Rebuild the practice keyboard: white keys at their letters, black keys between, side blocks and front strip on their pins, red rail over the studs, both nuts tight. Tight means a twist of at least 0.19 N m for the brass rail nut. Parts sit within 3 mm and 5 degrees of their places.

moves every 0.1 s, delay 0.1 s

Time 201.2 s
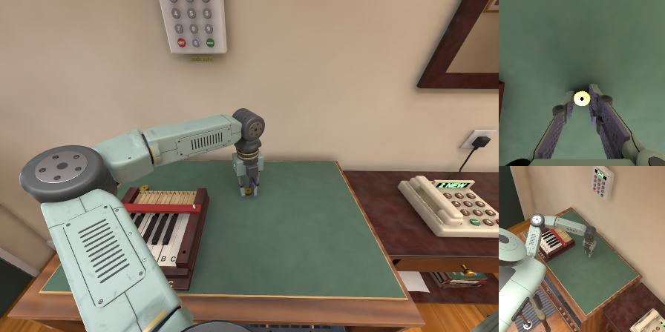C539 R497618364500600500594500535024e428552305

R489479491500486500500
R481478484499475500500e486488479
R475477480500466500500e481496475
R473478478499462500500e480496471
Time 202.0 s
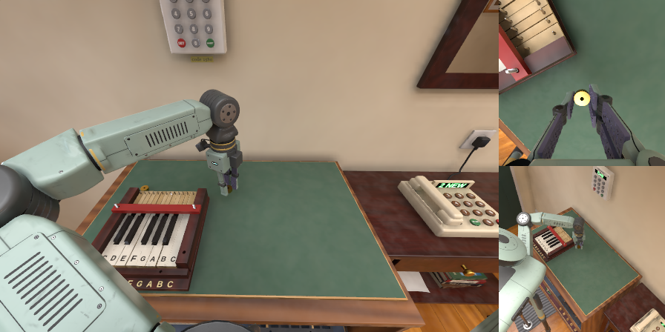C539 R478600350500600501534499594024e415545283

R471484476499459500500e486498466
R472486477499461500500e488499467
R473490479499464500500e493492466
R477493481499468500500e496489467
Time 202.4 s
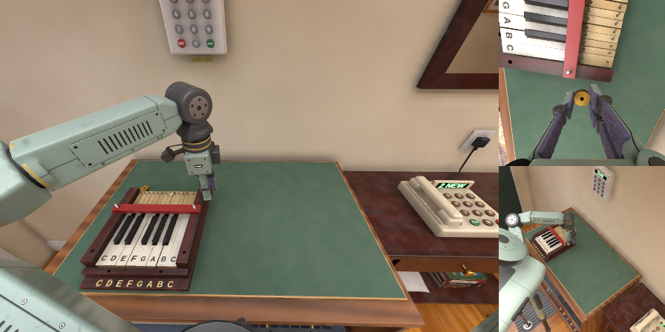C539 R465594340501600500474500597024e409543267

R485499488500479500500e498494479
R492505494500489500500
R497506498499496501500
R499504500
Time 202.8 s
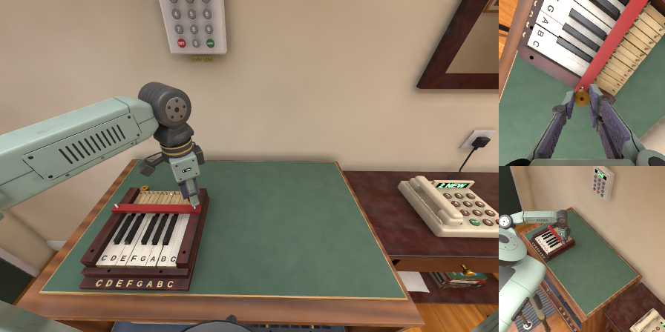C539 R460594335501600500449500586024e409542261

R500501500500500500500
R500500500
hold
hold
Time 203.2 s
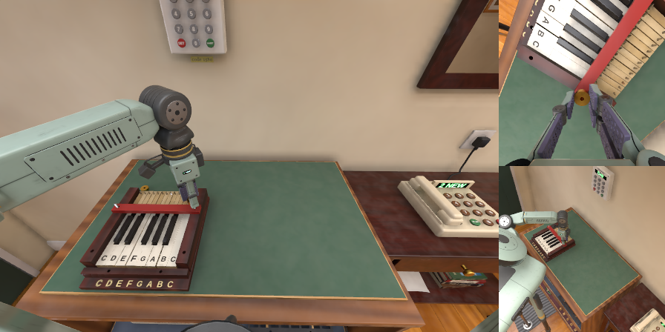C539 R460595335500600500449500586024e409542261

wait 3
R500501500
R500502500
R500504500
R500505500
R500506500
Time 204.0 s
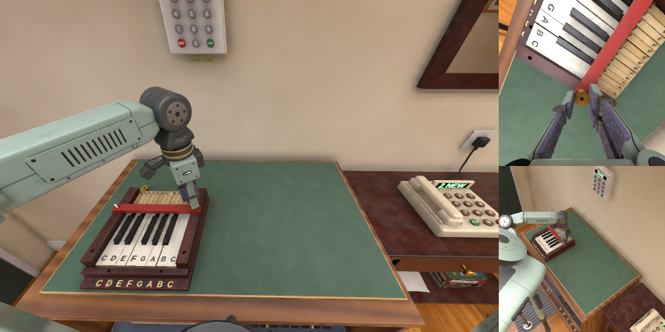C539 R460596335500600500449500586024e408542261

R500507500
R500507500
R500505500
R500504500
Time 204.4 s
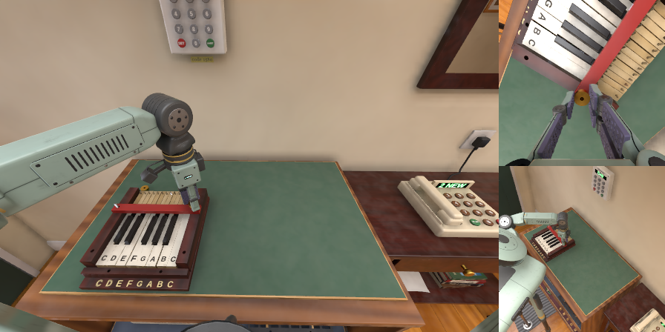C539 R460598335500600500449500586024e408543261

R500503500
R500502500
hold
hold
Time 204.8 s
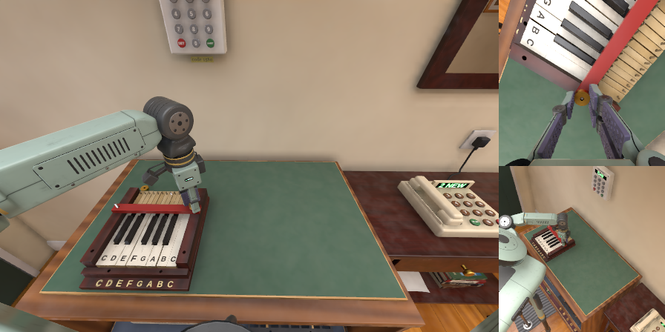C539 R460600335500600500449500586024e408544261

R500501500500523500500
R500501500500545500500
R500501500500553499500e492526508
R500501500500555499500
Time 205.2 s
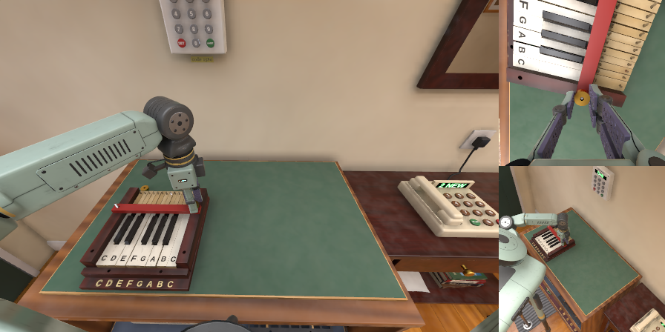C539 R460600335500600500489500599024e407547262

R500501500501555500500
R500501500501555500500e498508501
R500501501500555500500e500501501
R500501501500555499500e500498498
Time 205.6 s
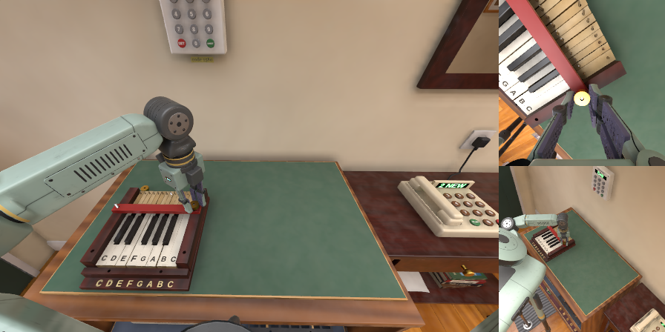C539 R459600335500600500573500568024e405555265

R500501501500554499500e499502499
R500501501500555500500e500498499
R500501501501553500500
R500501501501555499500e500500499
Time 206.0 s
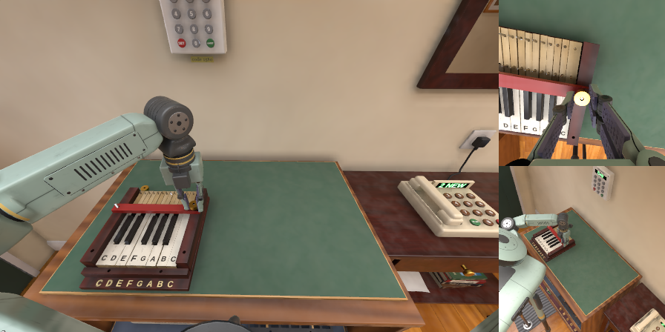C539 R459600335500600500600500493024e405555265

R500501501500554499500
R500501501500554500500e500498499
R500501501501554500500e500501500
R500501501501555499500e501496498
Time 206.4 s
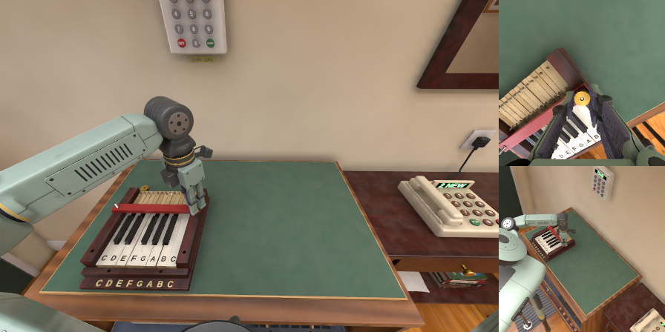C539 R459600335500600500563500423024e405555265

R500501501500554499500
R500501501500554500500e500502502
R500501501500553500500e500500500
R500501501501554500500e500498498
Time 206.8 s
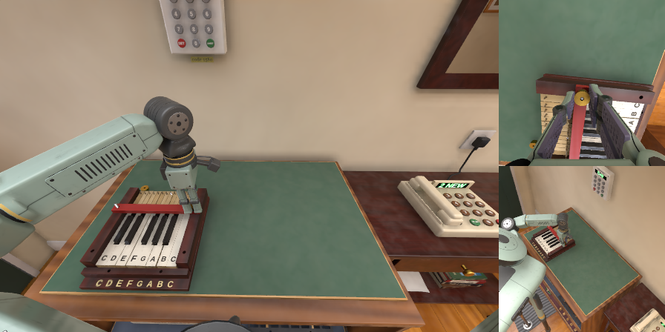C539 R460600335500600500487500401024e405555265

R500501501501554500500e500500500
R500501500500554500500e500498499
R500501500501555500500e500500499
R500501500501554499500e500500498
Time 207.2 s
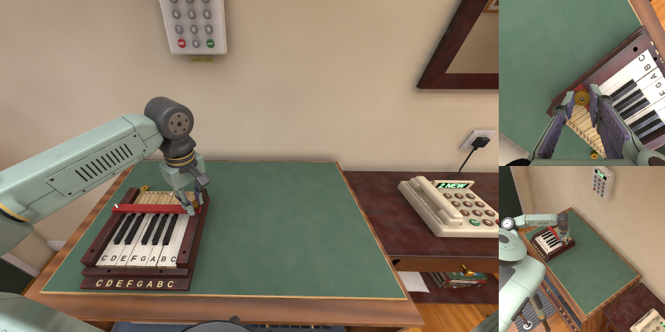C539 R460600335500600500420500441024e405555265

R500501500500555499500e500501500
R500501500500555500500
R500501500500555500500
R500501500500552499500
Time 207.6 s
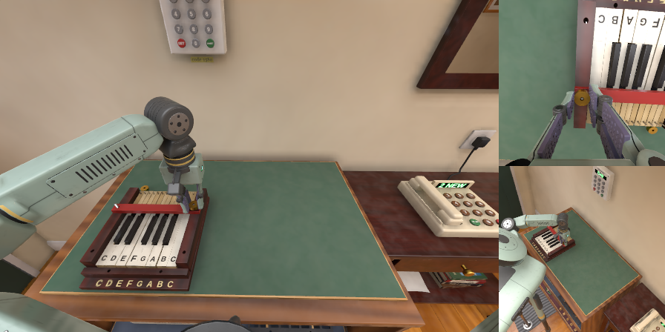C539 R460600335500600500402500519024e404559267

R500501500500532500500
hold
hold
hold
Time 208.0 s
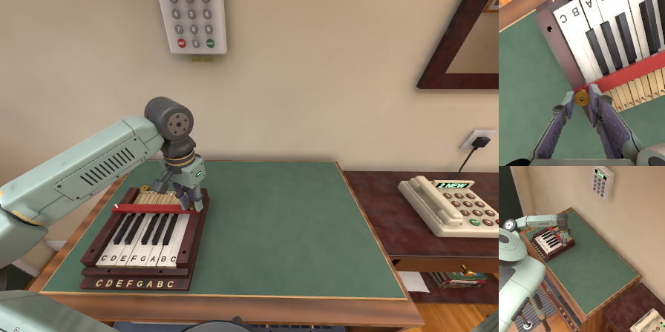C539 R460600335500600500411500545024e404562268

R500501500500500500515
R500501500500500499507
hold
hold
R500499500500487501500
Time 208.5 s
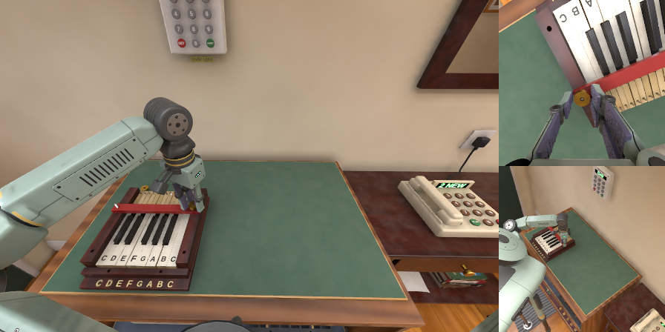C539 R460600335501600500411501546031e404563268

R500499501500466501500e502482494
R500500500500451500500
R500500500500446500500
R500500500500445500500
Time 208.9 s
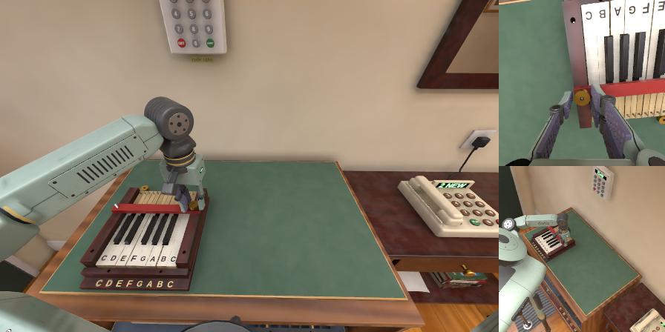C539 R460600335500600500400500494031e405555265

R500500501500445500500
R500500500500447500500e506476491
R500500500500446500500e503488495
R500499500500445500500e502494497
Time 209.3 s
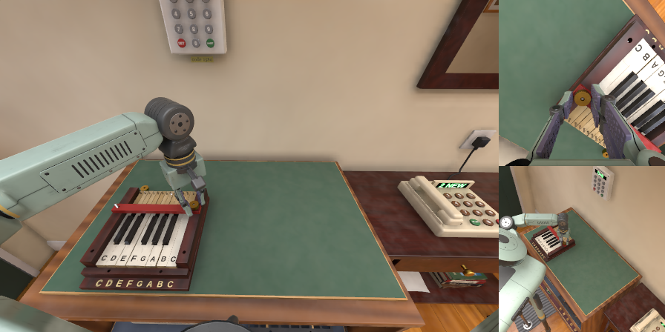C539 R460600335500600500436500423031e407547262

R500500500500446499500e500501499
R499500500500446500500e500498498
R499500500500445500500e499502500
R500500500500446500500e500500500
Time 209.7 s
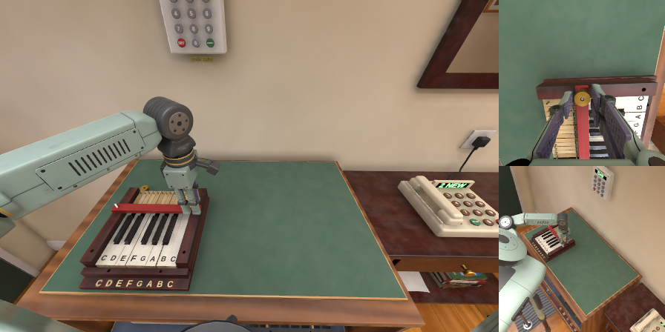C539 R459600335500600500514500401031e407546262

R500500500500446500500e499503501
R500500500500446500500e501498499
R500500500500447500500e500500500
R500500500499446500500e501497499
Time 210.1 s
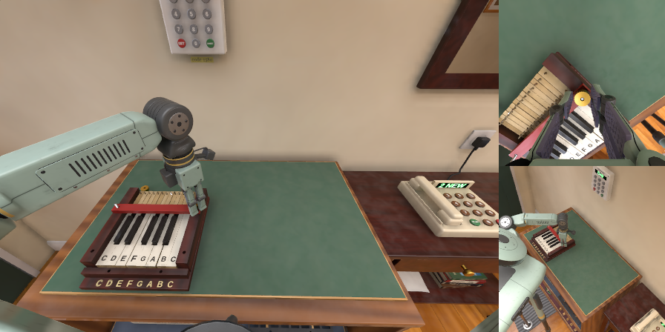C539 R459600335500600500581500442031e407546262

R500500500499445500500e500500500
R499500499500446500500e499503500
R500500500500447500500e499502500
R500500500500446500500e500499499
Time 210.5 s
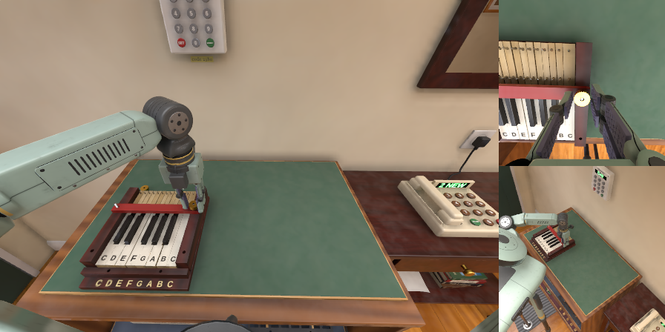C539 R459600335501600500598499520031e407546262

R500500500500445500500e501498500
R500500500499445500500e501498500
R500500499499446500500e501499500
R500500500500445500500e499504502
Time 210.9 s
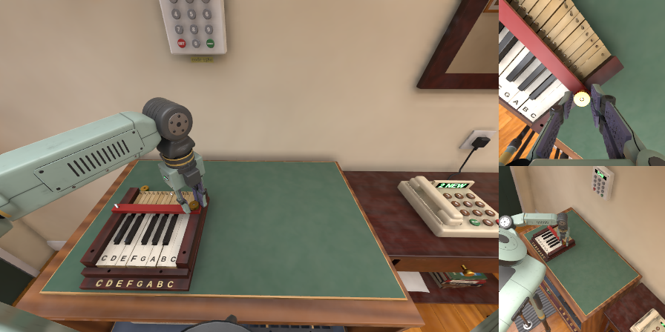C539 R459600335501600500553500585031e407545261

R500500500500445501500e500499500
R501501500499446500500
R501500500499446500500e502494498
R500499500500458500500
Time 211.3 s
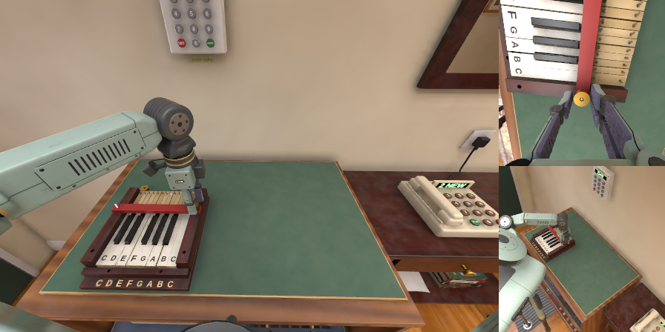C539 R459600335500600500473501596031e408543261

R500500500500480500500e500500500
R500500500500495500500
hold
hold
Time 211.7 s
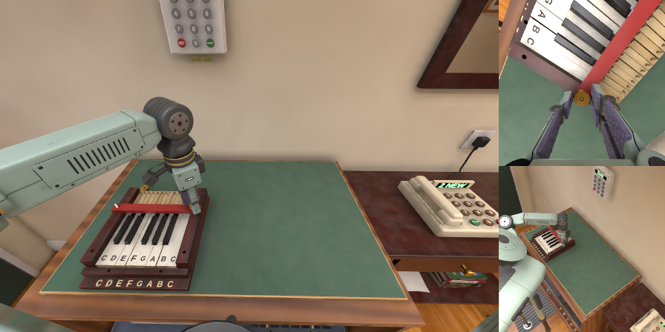C539 R459600335500600500447500585031e408543261

R500500500500500500469
hold
hold
hold
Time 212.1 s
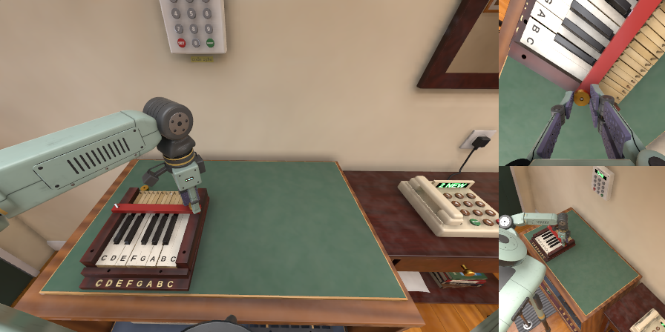C539 R460600335501600500447501585025e408543261

hold
hold
R500500500500504500500
R500500500500523500500
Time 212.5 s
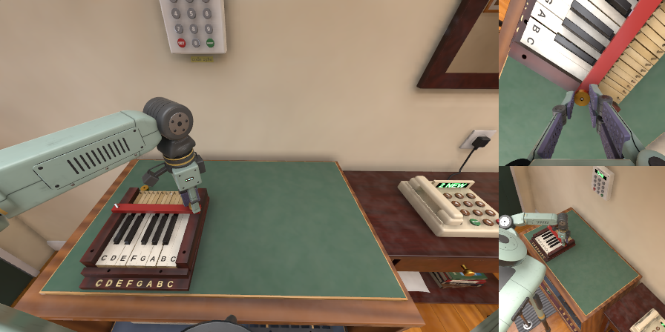C539 R460600335501600500449501586024e408544261

R500500500501544500500
R500500500501554500500e492525507
R500500500500554500500
R500500500500555500500
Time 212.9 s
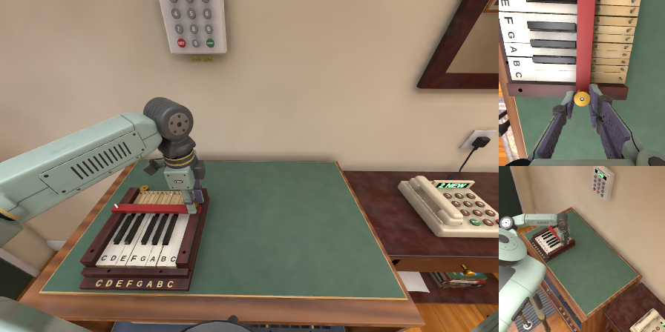C539 R460600335500600500520500598024e405553264

R500500500501555499500e498507500
R500500501501555499500
R500500501501556500500e500500500
R500500501501556500500e500502501
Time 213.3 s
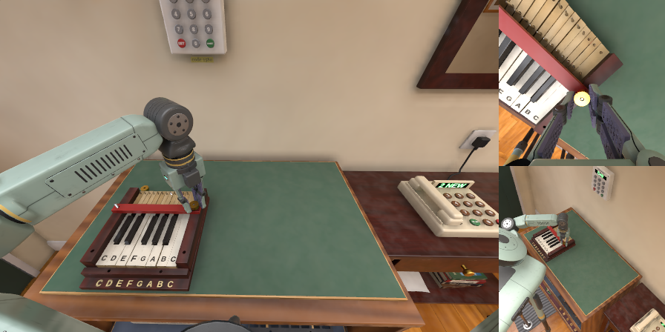C539 R459600335500600500580500560024e404556265

R500500501501554499500e500499498
R500500501500554499500e500501500
R500500501501556500500e500498498
R500500501501555499500e500501500
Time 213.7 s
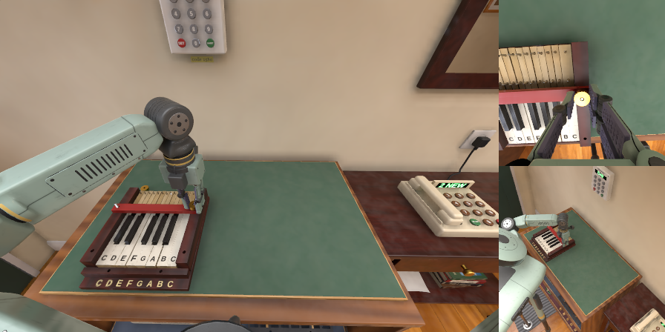C539 R459600335500600500598500481024e405555265

R500500501500555499500e500498499
R500500501500556500500e499502500
R500500501500555500500e500498499
R500500501500556499500e500501501
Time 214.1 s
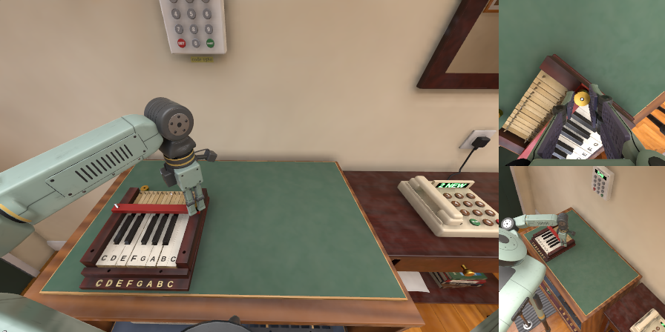C539 R460600335500600500543500410024e405555265

R500500501500555499500e500501501
R500500501500556500500e499502500
R500500500501555500500e500500499
R500500500501556500500e500500499
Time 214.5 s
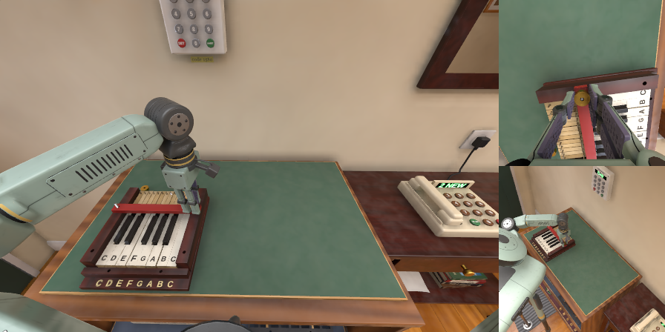C539 R460600335500600500463500407024e405556265

R500500500500556500500e500498499
R500500500500555499500e500500500
R500500500500555499500e500499499
R500500500501556499500e500500499
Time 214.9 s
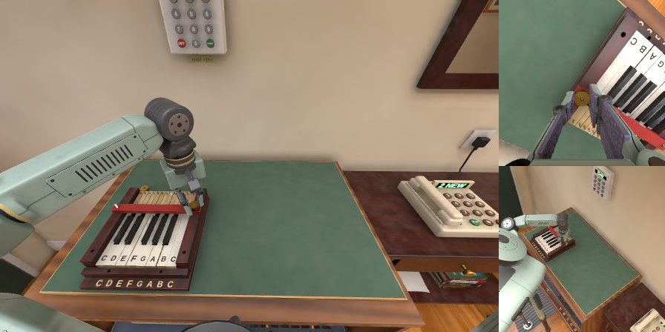C539 R460600335500600499406500466024e405555265

R500500500501555500500
R500500500501555500500
R500500500500551500500
R500500500500532500500
